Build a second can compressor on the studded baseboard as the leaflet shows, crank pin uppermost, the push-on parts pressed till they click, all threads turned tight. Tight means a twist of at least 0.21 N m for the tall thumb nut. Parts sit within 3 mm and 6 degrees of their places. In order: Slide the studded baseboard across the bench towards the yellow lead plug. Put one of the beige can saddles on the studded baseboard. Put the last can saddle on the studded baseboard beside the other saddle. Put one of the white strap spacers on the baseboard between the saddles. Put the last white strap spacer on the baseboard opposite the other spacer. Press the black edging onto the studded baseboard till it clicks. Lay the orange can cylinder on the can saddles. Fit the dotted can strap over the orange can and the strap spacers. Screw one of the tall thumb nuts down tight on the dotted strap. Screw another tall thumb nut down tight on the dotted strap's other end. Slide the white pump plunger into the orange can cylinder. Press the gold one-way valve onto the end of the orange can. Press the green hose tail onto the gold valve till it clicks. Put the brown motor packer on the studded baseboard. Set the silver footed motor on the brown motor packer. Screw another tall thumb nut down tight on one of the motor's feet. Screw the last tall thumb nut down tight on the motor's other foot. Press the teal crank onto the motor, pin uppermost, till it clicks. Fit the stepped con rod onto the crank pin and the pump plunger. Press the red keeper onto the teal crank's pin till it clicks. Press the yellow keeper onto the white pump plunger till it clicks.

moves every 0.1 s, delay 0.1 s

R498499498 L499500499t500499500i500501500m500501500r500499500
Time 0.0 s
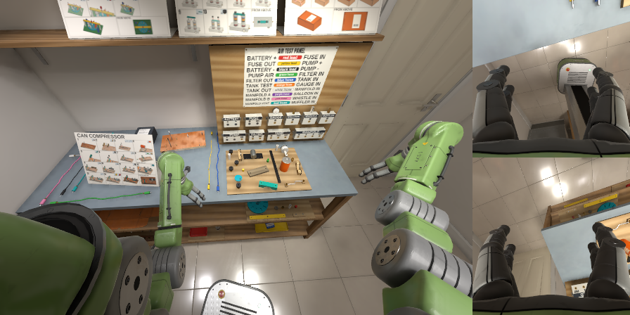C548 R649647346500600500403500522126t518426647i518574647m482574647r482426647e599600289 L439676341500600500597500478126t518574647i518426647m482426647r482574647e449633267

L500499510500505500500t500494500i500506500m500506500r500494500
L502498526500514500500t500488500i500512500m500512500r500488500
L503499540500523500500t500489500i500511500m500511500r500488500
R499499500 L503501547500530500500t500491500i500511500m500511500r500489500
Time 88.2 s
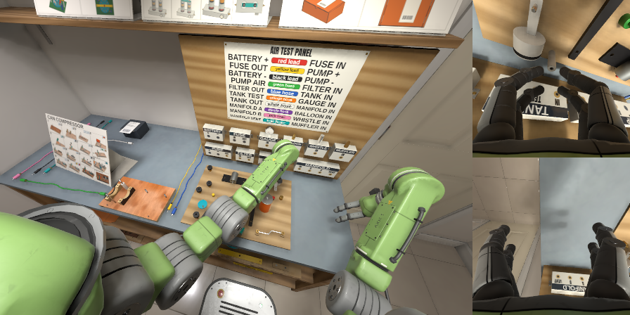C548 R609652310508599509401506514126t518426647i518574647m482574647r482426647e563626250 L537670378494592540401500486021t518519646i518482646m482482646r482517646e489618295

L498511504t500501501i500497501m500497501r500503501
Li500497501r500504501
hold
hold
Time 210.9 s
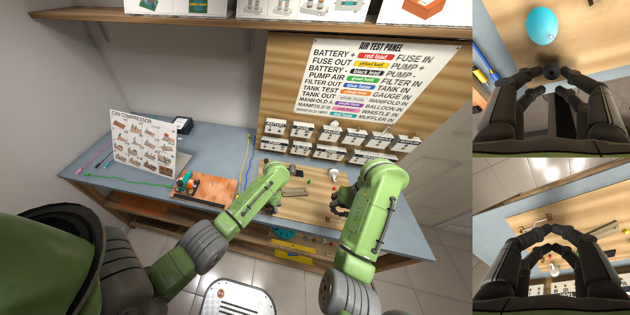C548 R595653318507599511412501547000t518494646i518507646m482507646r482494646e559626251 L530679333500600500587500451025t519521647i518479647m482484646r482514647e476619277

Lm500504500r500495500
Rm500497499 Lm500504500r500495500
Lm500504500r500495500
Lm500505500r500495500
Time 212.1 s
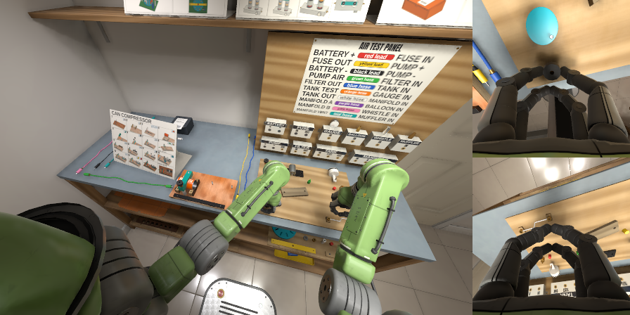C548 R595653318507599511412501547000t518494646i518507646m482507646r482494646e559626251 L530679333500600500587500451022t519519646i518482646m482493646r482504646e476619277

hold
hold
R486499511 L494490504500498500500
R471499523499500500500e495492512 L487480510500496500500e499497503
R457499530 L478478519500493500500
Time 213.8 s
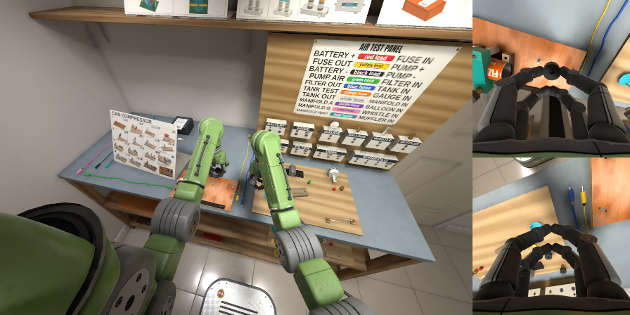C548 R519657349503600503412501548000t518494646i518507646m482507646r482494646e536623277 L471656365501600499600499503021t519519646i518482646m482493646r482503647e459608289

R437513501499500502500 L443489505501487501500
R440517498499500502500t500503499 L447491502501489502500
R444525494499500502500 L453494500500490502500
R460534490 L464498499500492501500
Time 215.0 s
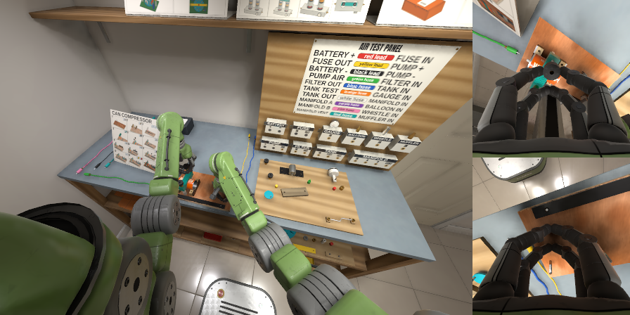C548 R483682347500600500413500549000t519494646i518506646m482507646r482495646e520629280 L438653367500600500596500528021t519519646i518482646m482493646r482503647e447606292

Rt500526483i500464474m500465475r500535474
R502508498t500526484i500464475r500535475
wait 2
Rm500465476
L501499500
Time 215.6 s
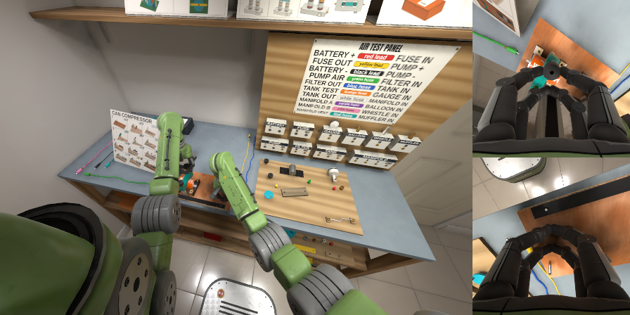C548 R483682347500600500413500548000t519496645i518505645m482505645r482496645e520629280 L439653367500600500596500528021t519519646i518482646m482493646r482503647e447606292

hold
Ri500464475
L501500500
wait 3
R502510498
hold
hold
R502511498
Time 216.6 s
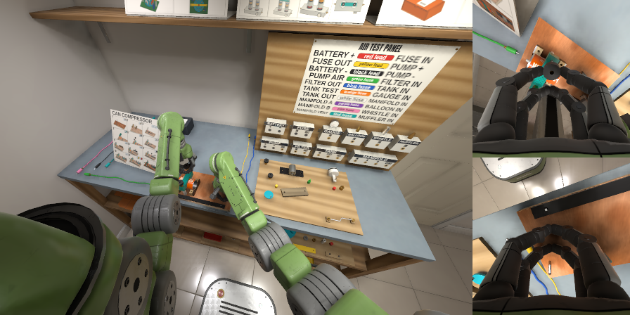C548 R483682347500600500413499548000t519496645i518505645m482505645r482496645e520629281 L439653368500600500596500528021t519519646i518482646m482493646r482503647e447605293

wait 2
L500501500
L500503501
L500504501499500500500
L500504501
L500504501
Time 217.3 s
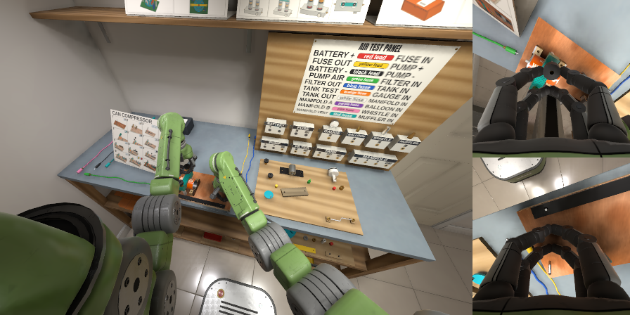C548 R483682348500600500413499548000t519496645i518505645m482505645r482496645e520629281 L439654368500600500596500528021t519519646i518482646m482493646r482503647e447606293

L500505500
L500505500
L500505500
L500505500
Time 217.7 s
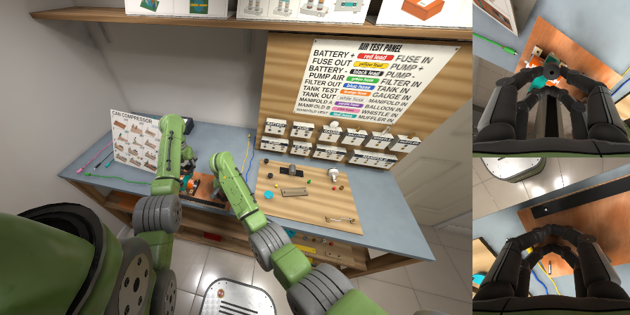C548 R483682347500600500413499548000t519496645i518505645m482505645r482496645e520629281 L439656368500600500596500528021t519519646i518482646m482493646r482503647e447607293

L500505500
L500505500
L500505500
L500504500
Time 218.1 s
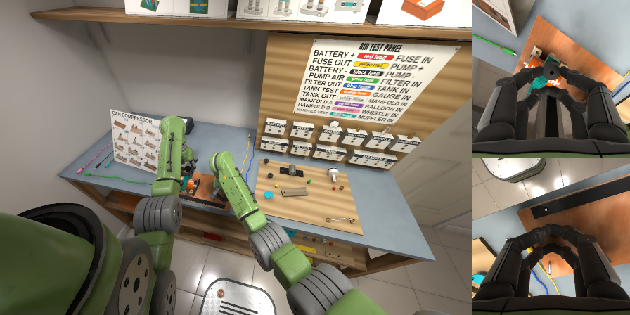C548 R483682347500600500413499548000t519496645i518505645m482505645r482496645e520629281 L439658368500600500596500528021t519519646i518481646m482493646r482503647e447608293

hold
hold
L499503500499506500500t500483493i500523491m500523487r500476486
L498503500499513500500t500480491i500527488m500527484r500473482
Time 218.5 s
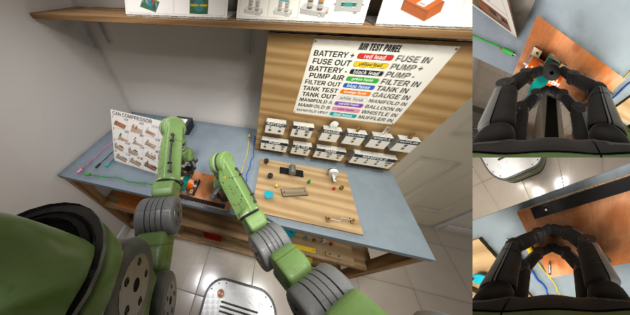C548 R483682348499600500413499548000t519496645i518505645m482505645r482496645e520629281 L439658368500600500596500528021t519519646i518481646m482493646r482503647e447608293

L496503500500523500500t500479491i500528488m500528484r500472482
L495503500500533500500i500528487m500528483
L493503501499544500500
Re501503497 L492503503499552500500e497512506
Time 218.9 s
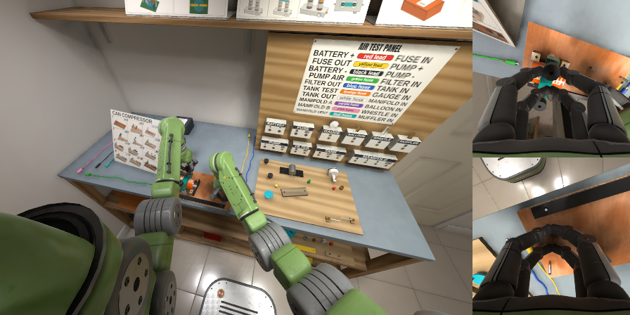C548 R483682348499600500413499548000t519496645i518505645m482505645r482496645e520629281 L437658368500600501600500497020t519518646i518481646m482493646r482503646e447610293

Re501502497 L493502504499557500500e497514507
L494502506500558500500
L495502508500558500500
L497502508500558501500
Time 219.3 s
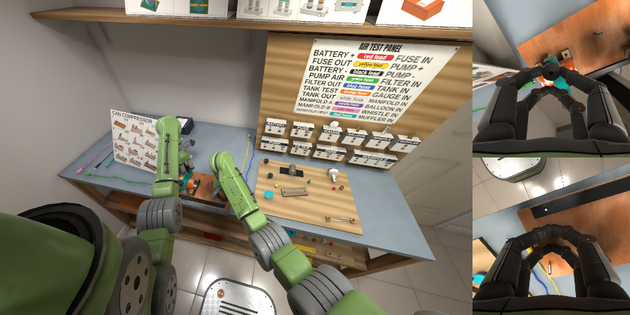C548 R483682348500600500413499549000t519496645i518505645m482505645r482496645e520628281 L435658369500600501568500427020t519518646i518481646m482493646r482503646e445614295

L499502509500558501500
L501502509499558501500
L503502509499559500500
L504501508500559500500
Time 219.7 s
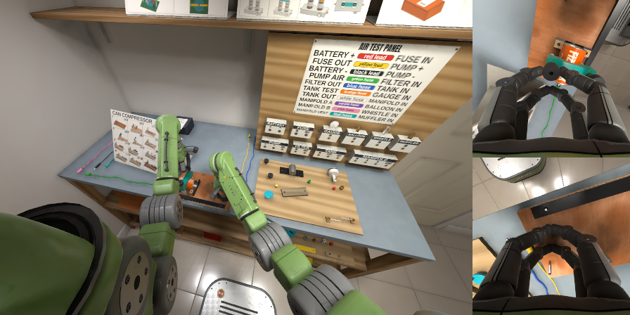C548 R483682348500600500413500549000t519496645i518505645m482505645r482496645e520628281 L433658373500600501492501400020t519518646i518481646m482493646r482503646e445617299

L506501507500558500500
Rt500527484 L508501506500558500500e503502506
L509501504500558500500e503499504
L510501503500558500500e504499502
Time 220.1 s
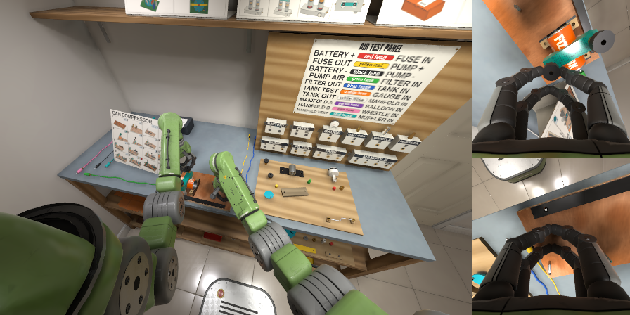C548 R483682347500600500413500549000t519496645i518505645m482505645r482496645e520628281 L435658376500600500420500440020t519518646i518481646m482493646r482503646e445618303

L510501501500558500500e504500500
L510501499500557500500e504500499
L510501497500558500500e504501497
Re501504497 L509500495500558500500e504499495
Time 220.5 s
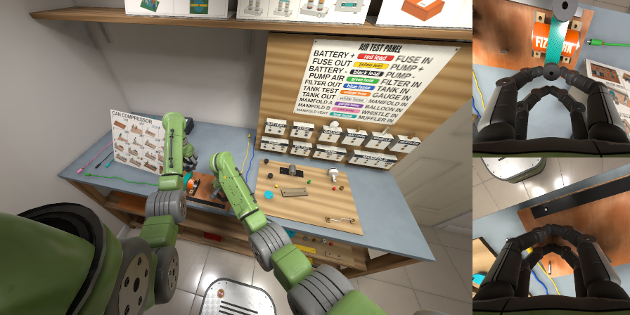C548 R483682347500600500413500548000t519496645i518505645m482505645r482496645e520628280 L438659376500600500402500518020t519518646i518482646m482493646r482503646e446618303

L508500493500558500500e503500494
Re501505497 L507501492500558500500e503500493
L505500492500558500500e502500493
Re501504497 L503500491500558500500e501498492
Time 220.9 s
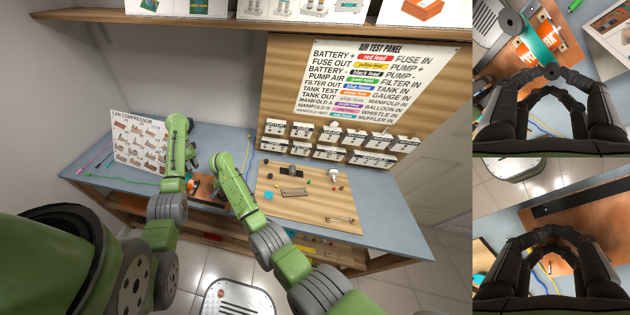C548 R483682347500600500413500548000t519496645i518505645m482505645r482496645e520629280 L441659374500600500448500586020t519518646i518482646m482493646r482503646e447618300

Re501505497 L501500491500558500500e501497492
L499500491499555500500
L498500493499544500500
L499500496500530500500
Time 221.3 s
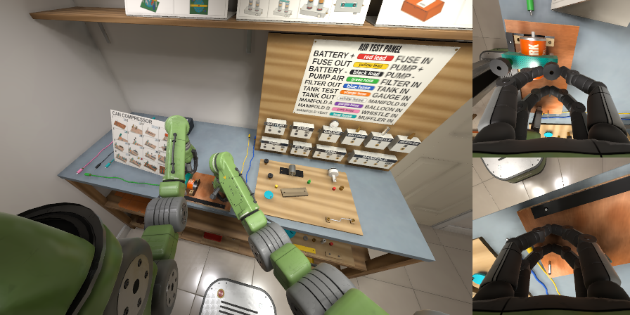C548 R483682347500600500412500548000t519496645i518505645m482505645r482496645e520629281 L442659371500600500528500596020t519518646i518482646m482493646r482503646e448618297

L499500498500516500500
L500500499
hold
hold
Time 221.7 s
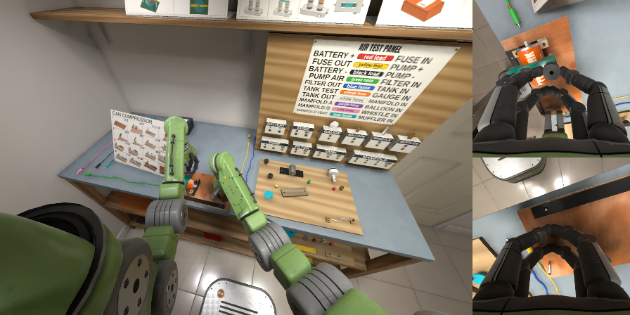C548 R483682347500600500412500548000t519496645i518505645m482505645r482496645e520629281 L441659370500600500554500584020t519518646i518482646m482493646r482503646e448619297

L500500500500497500500t500489496i500515495m500515493r500485492
L501500500500495500500t500501500i500501500m500501500r500499500
L501500501500491500500i500499500m500499500r500501500
L501500502500486500500t500501500i500499500m500499500r500501500
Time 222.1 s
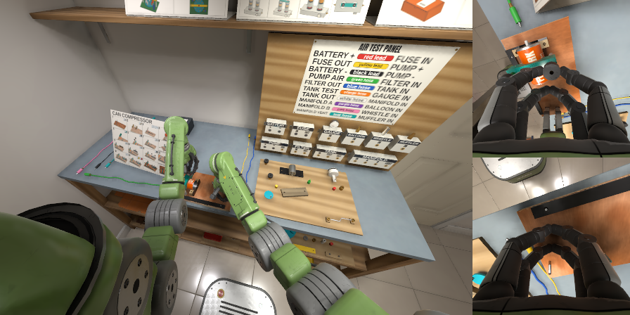C548 R483682347500600500412500548000t519496645i518505645m482505645r482496645e520629281 L442659370500600500551500586022t519519646i518481647m482492647r482504647e448619297

L501500503500477500500t500501499i500498499m500499499r500501499
L501500505500468500500t500502499i500497499m500498499r500502499
L501500507500456500500t500508500i500493500m500489500r500511500
L500500509500447500500t500508500m500486500r500517500
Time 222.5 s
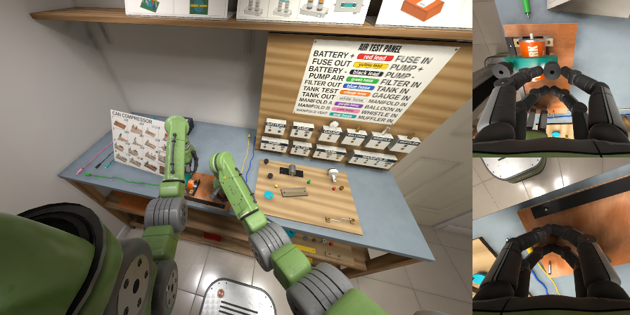C548 R483682347499600500412500548000t519496645i518505645m482505645r482496645e520629281 L442659371500600500521500598027t519522646i518479646m482490646r482506646e448617298

L498500509500443500500t500505501i500498501r500516501
L496500508500441500500t500499500i500501500m500494500r500510500
L495500507500441500500t500496500i500502500
L493500506500441500500t499496500
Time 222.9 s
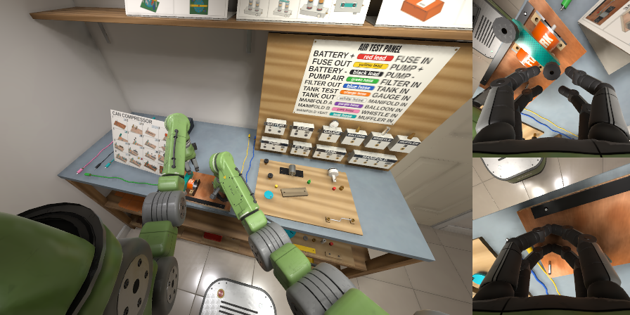C548 R483682347499600500412500548000t519496645i518505645m482505645r482496645e520629281 L441659375500600500444500583038t519528647i518475647m482477646r482522647e447612300

L492499504500442500500
L492500502500442500500t500499500
L492500501500442500500
L491500499500441500500e497495499
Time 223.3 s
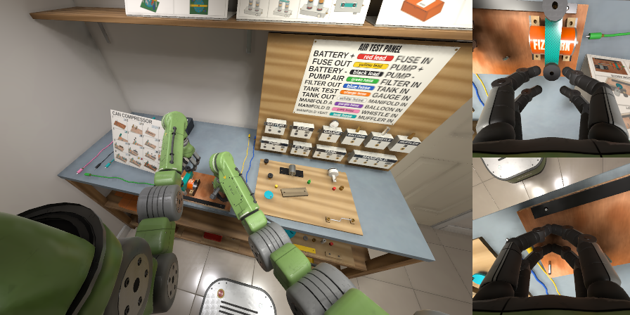C548 R483682347500600500412500548000t519496645i518505645m482505645r482496645e520629281 L438658376500600500401500512033t518524646i518476646m482477646r482524646e446606301

L491500497500441500500
L492501495500441500500e498498495
L494500494500442500500e498499494
L495500493500442500500e499502494
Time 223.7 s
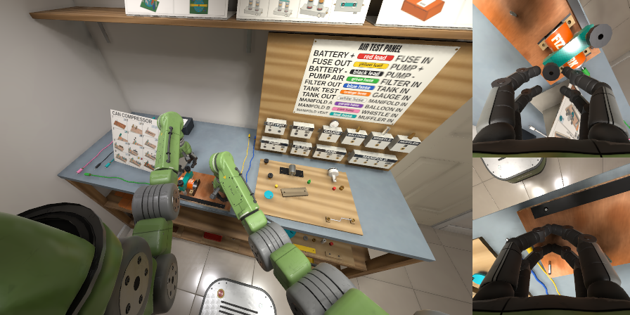C548 R483682347499600500412500548000t519496645i518505645m482505645r482496645e520629281 L435658375500600500426500432032t519524646i518476646m482477646r482524646e445604299

L497500492500442500500e500503493
L499501492500441500500e500504493
L501500492500441500500e501504492
L503500492500442500500e502504493
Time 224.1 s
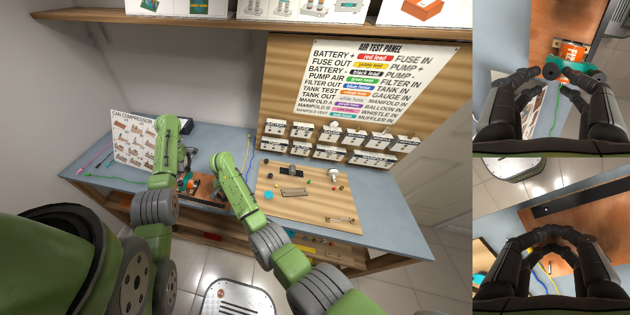C548 R483682347499600500412500548000t519496645i518505645m482505645r482496645e520629281 L433658372500600501503501400032t519524646i518476646m482477646r482524646e445605296

L505500492500441500500e502504493
L506501493500441499500e502503494
L507500495500441499500e502502496
L508500497499441500500e503502498
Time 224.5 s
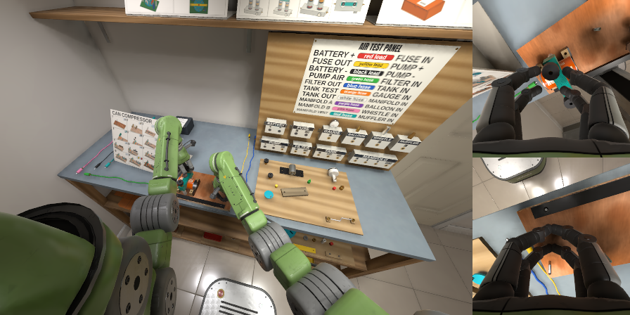C548 R483682348499600500412500548000t519496645i518505645m482505645r482496645e520629281 L435658369500600501577501437032t519524646i518476646m482477646r482524646e446606293

L509501498499441500500e503502499
L509501500500443500500e503500499
L506500501500456500500e502497500
L504500501500470500500e501497501
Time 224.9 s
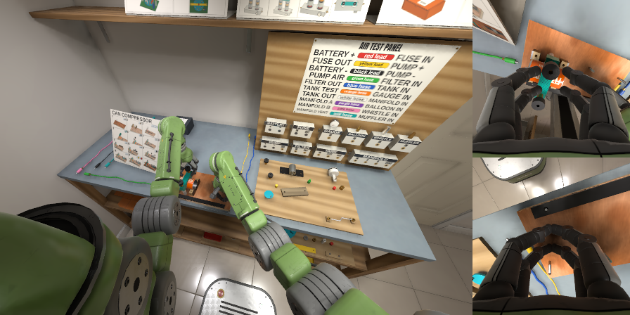C548 R483681347499600500412500548000t519496645i518505645m482505645r482496645e520629281 L439658368500600500599500516032t519524646i518476646m482477646r482524646e447607292

L502500501500485500500e501498500
L501500500500495500500
hold
hold
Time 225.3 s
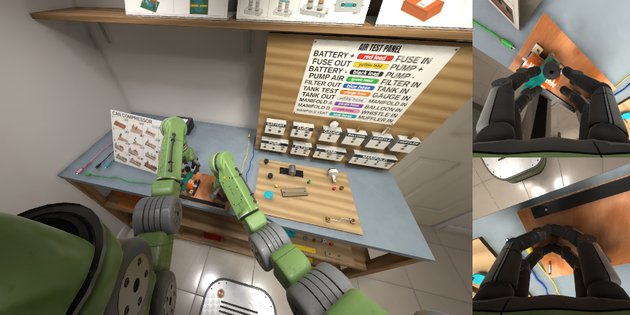C548 R483682347499600500412500548000t519496645i518505645m482505645r482496645e520629281 L440658368500600500590500543032t519524646i518476646m482477646r482524646e447606292

hold
hold
L500501501
hold
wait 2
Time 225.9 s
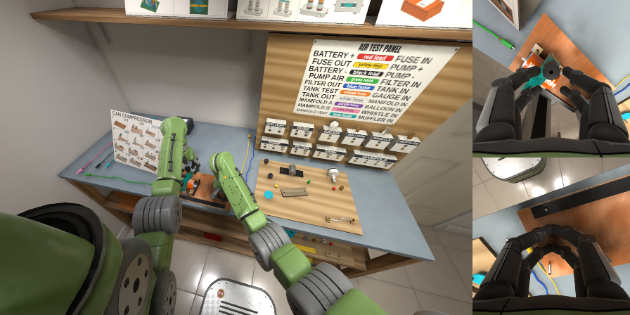C548 R483682347499600500412500548000t519496645i518505645m482505645r482496645e520629281 L440659368500600500590500543032t519524646i518476646m482477646r482524646e447606293

L499500500500501500500t500496500i500504500m500504500r500495500
L499500500500502500500
L499501500500503500500t500496500i500505500m500504500
L499501500500505500500t500496500i500504500m500504500r500495500
L499500500500509500500t500496500i500504500m500504500
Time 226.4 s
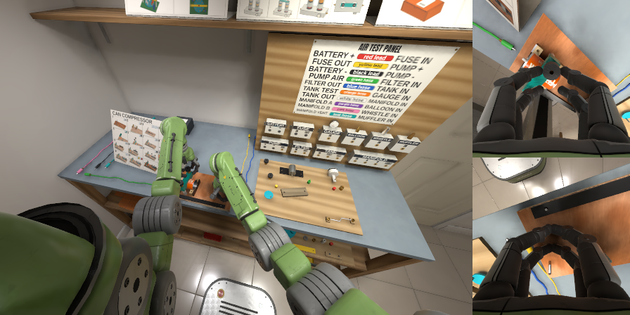C548 R483682347499600500412500548000t519496645i518505645m482505645r482496645e520629281 L439659368500600500591500541025t519521646i518479646m482480646r482519646e447607292

L498500499500514500500t500499500i500501500m500501500r500499500
L496500499500522500500t500493497i500512495m500510496r500490496
L495501500500532500500t500485494i500523490m500520491r500480491
L493500501500544500500t500480491i500529486m500525487r500475487
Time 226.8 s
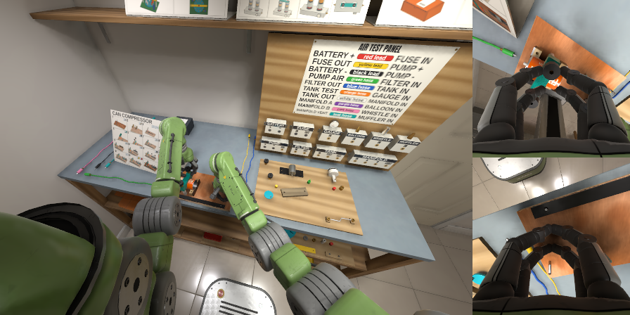C548 R483682347499600500412500548000t519496645i518505645m482505645r482496645e520629281 L438659368500600500598500521022t519519647i518481646m482485646r482515646e447608292

L492500502500553500500m500517492r500483491
Re501504498 L492500504500557500500t499479491i500529487m500516493r500484492e496512506
Re501504496 L492500505500559500500e496513508
Re501503497 L494500506500559500500e497511509
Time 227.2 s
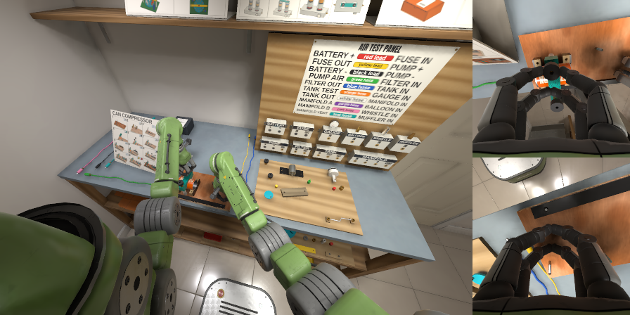C548 R483682348499600500412500548000t519496645i518505645m482505645r482496645e520629281 L435659368500600500587500451020t519518646i518482646m482494642r482505642e446611294

Re501502497 L495500508500559500500e497509510
Re501502497 L497500509500558500500t500481492m500514492r500485492e498509511
L498500509500558500500i500527488m500514493
L501500509500559500500m500513493r500486493
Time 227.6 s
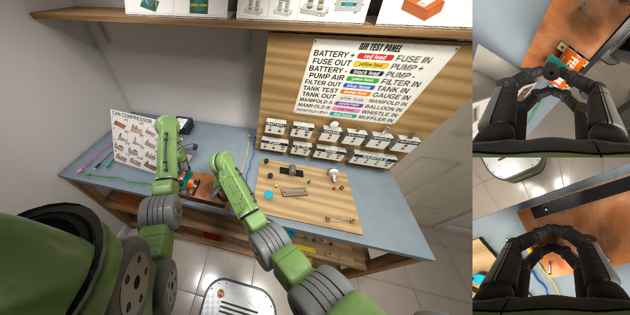C548 R483682347500600500413500548000t519496645i518505645m482505645r482496645e520628281 L433658371500600500520500402020t518518646i518482646m482495642r482505642e444615298

L502500509500559500500t500482492i500526488r500487493
L504500508500558500500t500482493i500526489m500512494
L506500507501558500500i500525489r500487494e502502506
L507500505501559500500e503500503
